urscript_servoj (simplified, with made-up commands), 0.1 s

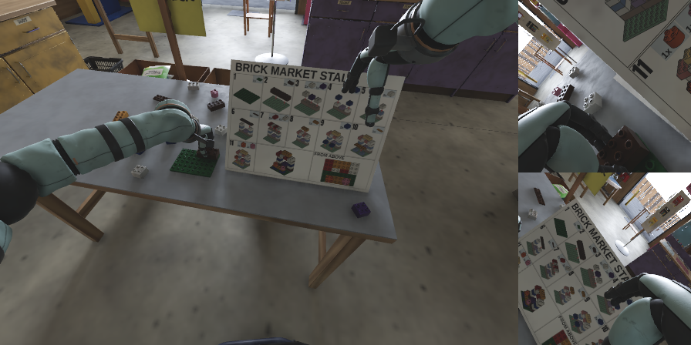R joints 111 81 -65 119 -128 102 -146, 506 -200 1078, 0 0 -100, 100 0 0, 81, tips 13 -10 103, 18 89 104, 3 90 105. L joints 85 43 -72 73 75 -61 60, 686 111 811, 0 0 -100, -97 25 0, 25, tips 12 -19 104, 16 -56 105, 3 -57 105. Torso joints 163. Base. Camera 200 -7 1271, 64 -6 -77, -7 -100 2
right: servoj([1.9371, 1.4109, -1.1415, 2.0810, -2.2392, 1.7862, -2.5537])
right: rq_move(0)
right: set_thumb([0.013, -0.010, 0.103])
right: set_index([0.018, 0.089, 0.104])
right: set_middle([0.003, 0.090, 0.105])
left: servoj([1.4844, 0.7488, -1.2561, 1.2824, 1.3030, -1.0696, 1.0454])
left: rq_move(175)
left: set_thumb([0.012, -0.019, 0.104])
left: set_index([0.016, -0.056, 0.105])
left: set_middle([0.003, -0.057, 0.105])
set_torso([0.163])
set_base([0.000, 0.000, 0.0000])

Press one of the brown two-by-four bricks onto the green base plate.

right: servoj([1.9376, 1.4092, -1.1421, 2.0775, -2.2393, 1.7861, -2.5557])
left: servoj([1.4767, 0.7404, -1.2588, 1.2681, 1.2967, -1.0604, 1.0383])
left: rq_move(223)
left: set_thumb([0.019, -0.060, 0.084])
left: set_index([0.017, -0.030, 0.093])
left: set_middle([0.004, -0.038, 0.097])
set_base([0.000, 0.000, -0.0001])
